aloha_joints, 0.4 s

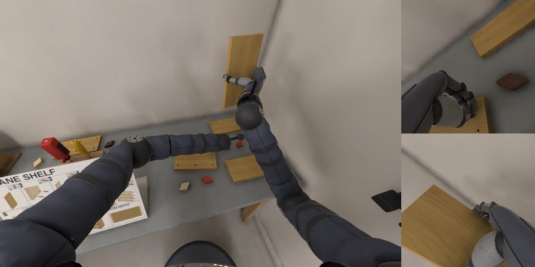R joints 35 12 -28 117 -29 -71 129, 646 -142 439, 91 42 0, 42 -91 0, 96, tips 15 -10 121, 21 119 116, 3 119 116, -14 119 114, -28 112 97. L joints 68 -3 -100 63 35 -77 101, 592 -61 44, 0 0 -100, -94 -33 0, 0, tips 15 -41 125, 24 -55 126, 6 -52 125, -10 -40 64, -21 -40 58. Torso joints 782. Base. Head 0 47. Camera 130 0 673, 68 0 -73, 0 -100 0
[1.180, -0.049, -1.738, 1.107, 0.605, -1.341, 1.754, 0.00, 0.015, -0.041, 0.125, 0.024, -0.055, 0.126, 0.006, -0.052, 0.125, -0.010, -0.040, 0.064, -0.021, -0.040, 0.058, 0.607, 0.213, -0.489, 2.037, -0.505, -1.232, 2.244, 1.00, 0.015, -0.010, 0.121, 0.021, 0.119, 0.116, 0.003, 0.119, 0.116, -0.014, 0.119, 0.114, -0.028, 0.112, 0.097, 0.782, 0.000, 0.000, 0.000, 0.001, 0.821]

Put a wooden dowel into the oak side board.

[1.152, -0.049, -1.704, 1.097, 0.568, -1.346, 1.736, 0.00, 0.015, -0.043, 0.124, 0.023, -0.054, 0.125, 0.006, -0.051, 0.126, -0.010, -0.040, 0.064, -0.021, -0.040, 0.058, 0.606, 0.214, -0.489, 2.037, -0.506, -1.231, 2.244, 1.00, 0.016, 0.015, 0.125, 0.022, 0.106, 0.121, 0.004, 0.114, 0.117, -0.013, 0.114, 0.116, -0.028, 0.112, 0.097, 0.783, 0.000, 0.000, 0.000, -0.001, 0.821]
